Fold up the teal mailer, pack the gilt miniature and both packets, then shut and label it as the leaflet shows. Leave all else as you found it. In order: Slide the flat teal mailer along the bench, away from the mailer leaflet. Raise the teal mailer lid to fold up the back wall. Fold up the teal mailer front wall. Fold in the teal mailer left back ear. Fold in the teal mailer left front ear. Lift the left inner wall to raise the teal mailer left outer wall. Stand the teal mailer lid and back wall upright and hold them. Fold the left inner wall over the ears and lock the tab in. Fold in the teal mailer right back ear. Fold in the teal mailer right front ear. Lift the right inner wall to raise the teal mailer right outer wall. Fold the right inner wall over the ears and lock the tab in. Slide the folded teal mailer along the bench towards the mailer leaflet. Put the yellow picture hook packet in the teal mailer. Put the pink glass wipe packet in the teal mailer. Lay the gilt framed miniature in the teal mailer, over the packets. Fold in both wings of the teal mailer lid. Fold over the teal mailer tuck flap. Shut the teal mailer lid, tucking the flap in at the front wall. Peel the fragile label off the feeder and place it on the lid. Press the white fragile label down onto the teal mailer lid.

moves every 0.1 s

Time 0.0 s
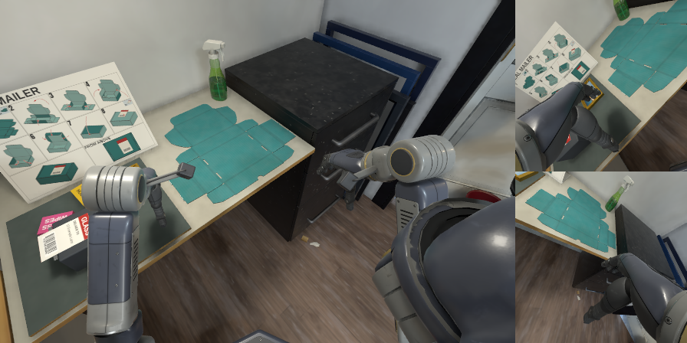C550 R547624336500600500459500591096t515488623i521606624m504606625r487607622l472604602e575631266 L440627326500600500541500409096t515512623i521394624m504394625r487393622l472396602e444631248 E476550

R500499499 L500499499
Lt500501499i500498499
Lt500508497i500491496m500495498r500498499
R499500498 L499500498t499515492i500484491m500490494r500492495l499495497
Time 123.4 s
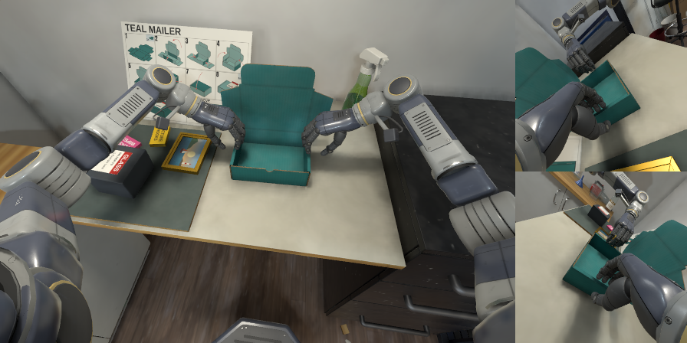C552 R540627363479598502403479509028t515526624i521568626m504569626r487569622l473571609e594593290 L479629369523597499403523509027t515474624i521432625m504433625r488431621l472429610e411587306 E508552

hold
hold
R500505500
R500509500 Lm499495503
R500511500
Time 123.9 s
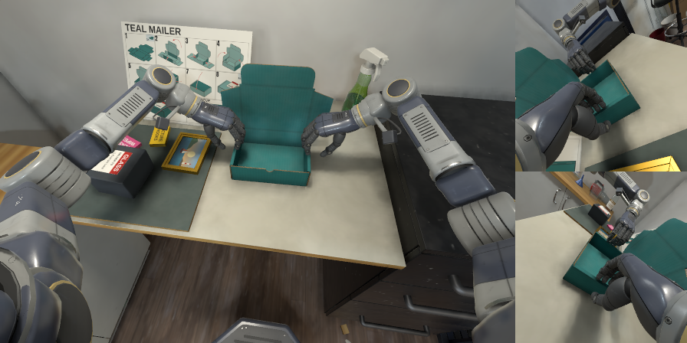C552 R540628363479598502403479509028t515526624i521568626m504568626r487569622l473571609e593593290 L479629369523597499403523509027t515474624i521432625m504432625r488431621l472429610e411587306 E508552

R501511500
R501512499i500501500m499500500 Lm500495503
Li500499500
R501510500
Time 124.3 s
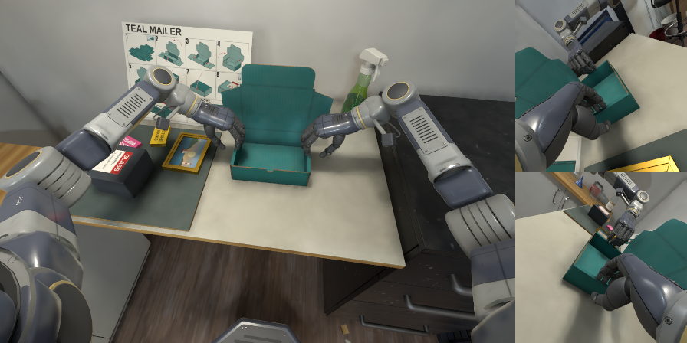C552 R540629364478597503403478509028t515526624i521568625m504569624r487569622l473571609e593594290 L479629369523597499403523509028t515474624i521431625m504431625r488431621l472429610e411587307 E508552

Rm500500501 Li501500500
R501507500m500500502 L499506499499500503500i500501500
R503495500499499498500 L495489497498496504500
R505481500501498497500t500495500i501506500m500505502r500505500l500505500e505487504 L489471495498491505500t500505500i500496500m500491502r500496500l500495500e480484493
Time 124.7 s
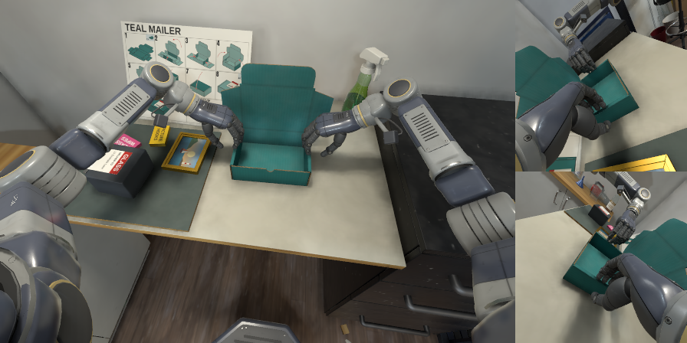C552 R541627363479598502403479508029t515526624i521569625m504569626r487569622l473571609e593593289 L477625368520598498402520504030t515474624i521432625m504427628r488431621l472429610e410586305 E508552

R507470500506495497500t500494500i500507500m500506500r500506500l500506500e507482504 L484467496499482506500t500514501i500487500m500488499r500488500l501489500e472480488
R510466498510491496500i500505500m500505499e506480505 L481476497498474507500t500521500i500479500m500487498r500481500l500480499e472482483
R512469499512488495500 L479485500498470507500t500525500i500475500m500482498r500481502l500478496e477485484
R513474502513487494500 L478490504498470507500t500526498i500477499m500479499r500476500l500478492e481481487
